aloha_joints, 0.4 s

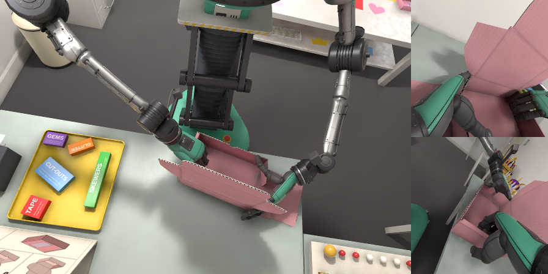R joints 69 46 -102 101 77 -29 -18, 403 -62 793, -1 0 -100, 31 95 0, 35, tips 15 21 124, 21 72 125, 4 71 125, -12 72 121, -28 74 109. L joints 19 33 -30 73 110 -47 -7, 483 110 812, -23 -90 -38, -97 18 15, 96, tips 18 37 105, 24 -133 108, 4 -141 113, -16 -136 106, -36 -120 89. Torso joints 313. Base. Camera 680 -75 1524, -43 7 -90, -6 99 10
[0.333, 0.575, -0.520, 1.268, 1.922, -0.826, -0.121, 1.00, 0.018, 0.037, 0.105, 0.024, -0.133, 0.108, 0.004, -0.141, 0.113, -0.016, -0.136, 0.106, -0.036, -0.120, 0.089, 1.205, 0.807, -1.788, 1.769, 1.351, -0.510, -0.309, 0.36, 0.015, 0.021, 0.124, 0.021, 0.072, 0.125, 0.004, 0.071, 0.125, -0.012, 0.072, 0.121, -0.028, 0.074, 0.109, 0.313, 0.000, 0.000, 0.000]

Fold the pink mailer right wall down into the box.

[0.323, 0.562, -0.508, 1.249, 1.935, -0.831, -0.159, 1.00, 0.010, 0.036, 0.106, 0.024, -0.133, 0.107, 0.004, -0.141, 0.113, -0.016, -0.136, 0.106, -0.039, -0.119, 0.090, 1.213, 0.793, -1.791, 1.766, 1.322, -0.537, -0.276, 0.27, 0.015, 0.026, 0.124, 0.021, 0.068, 0.125, 0.004, 0.067, 0.125, -0.012, 0.068, 0.121, -0.028, 0.069, 0.109, 0.313, 0.000, 0.000, 0.000]
